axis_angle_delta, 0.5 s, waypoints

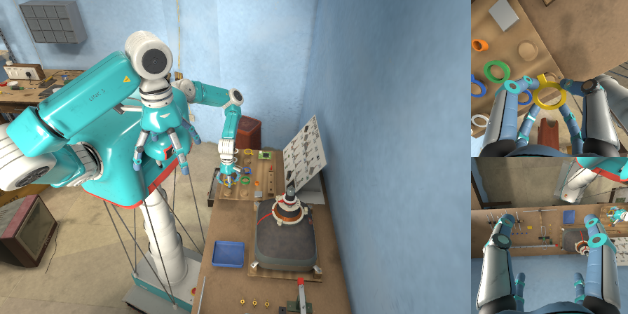R 364 -245 1418, 0 0 -100, 48 88 1, 126, tips 0 -73 123, 72 0 123, 0 72 123, -72 0 123. L 242 276 820, 2 -1 -100, 53 -85 2, 47, tips 0 30 123, 30 0 123, 0 -30 123, -31 0 123. Base. Camera 706 -630 1806, -33 70 -63, 91 42 -1

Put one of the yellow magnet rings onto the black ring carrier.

right position: 0.1 0.0 0.0
left position: 6.4 -2.8 7.4; rotation: -0.06 -0.05 1.00 38.1; gripper: 3.3; thumb: 0.0 -0.5 -0.1; index: -0.8 0.0 -0.2; middle: 0.0 0.9 -0.2; ring: 0.8 0.0 -0.2
